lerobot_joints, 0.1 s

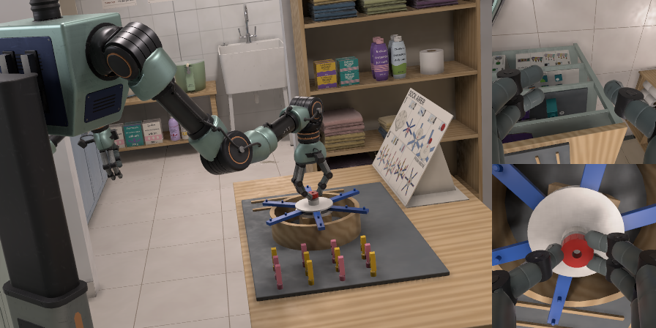R joints 24 17 75 16 -100 -149, 537 -363 129, 0 0 -100, -81 58 0, 17, tips 0 -17 144, 12 17 146, -12 18 146. L joints -7 14 123 14 -101 -137, 417 279 175, 25 0 -97, 79 58 20, 54, tips 0 36 145, 12 -35 147, -12 -35 146. Torso joints 937. Base. Camera -958 -1310 789, 75 59 -30, 58 -80 -12
{"right_j1.pos": 24.0, "right_j2.pos": 17.0, "right_j3.pos": 75.2, "right_j4.pos": 15.7, "right_j5.pos": -100.0, "right_j6.pos": -148.8, "right_grip.pos": 14, "right_thumb_x.pos": 0.0, "right_thumb_y.pos": -16.9, "right_thumb_z.pos": 144.1, "right_index_x.pos": 11.5, "right_index_y.pos": 17.2, "right_index_z.pos": 145.7, "right_middle_x.pos": -11.5, "right_middle_y.pos": 17.7, "right_middle_z.pos": 145.6, "left_j1.pos": -7.2, "left_j2.pos": 14.2, "left_j3.pos": 123.3, "left_j4.pos": 13.7, "left_j5.pos": -100.7, "left_j6.pos": -136.9, "left_grip.pos": 43, "left_thumb_x.pos": 0.0, "left_thumb_y.pos": 36.2, "left_thumb_z.pos": 145.0, "left_index_x.pos": 11.5, "left_index_y.pos": -35.2, "left_index_z.pos": 146.5, "left_middle_x.pos": -11.5, "left_middle_y.pos": -35.4, "left_middle_z.pos": 146.3, "t1.pos": 937.3, "forward.pos": 0.0, "left.pos": 0.0, "turn_left.pos": 0.0}

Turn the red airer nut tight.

{"right_j1.pos": 23.9, "right_j2.pos": 16.9, "right_j3.pos": 74.9, "right_j4.pos": 15.7, "right_j5.pos": -99.5, "right_j6.pos": -119.9, "right_grip.pos": 2, "right_thumb_x.pos": 0.0, "right_thumb_y.pos": 11.5, "right_thumb_z.pos": 129.7, "right_index_x.pos": 11.5, "right_index_y.pos": -5.7, "right_index_z.pos": 136.3, "right_middle_x.pos": -11.5, "right_middle_y.pos": -5.7, "right_middle_z.pos": 136.1, "left_j1.pos": -7.1, "left_j2.pos": 14.1, "left_j3.pos": 123.2, "left_j4.pos": 13.6, "left_j5.pos": -100.8, "left_j6.pos": -136.9, "left_grip.pos": 43, "left_thumb_x.pos": 0.0, "left_thumb_y.pos": 36.0, "left_thumb_z.pos": 145.1, "left_index_x.pos": 11.5, "left_index_y.pos": -35.6, "left_index_z.pos": 146.2, "left_middle_x.pos": -11.5, "left_middle_y.pos": -35.8, "left_middle_z.pos": 145.9, "t1.pos": 937.2, "forward.pos": 0.2, "left.pos": 0.0, "turn_left.pos": 0.0}
